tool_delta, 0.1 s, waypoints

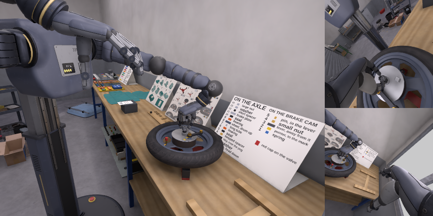R -108 64 381, 25 97 7, 93 -26 27, 96, tips 15 -11 124, 21 103 125, 4 105 126, -13 105 122, -28 103 103. L 115 361 759, -4 100 0, 100 4 -3, 11, tips 15 -28 124, 16 -65 125, 7 -43 67, -10 -40 59, -22 -40 53. Base. Camera 523, 1 34 94, 100 -2 0

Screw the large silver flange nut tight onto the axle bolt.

R500500499500500499500t500500500i500502500m500501500r500501500l500500500 L500499500500499469501t500501500i500500500m500500502r500500504l501501504 B500500500
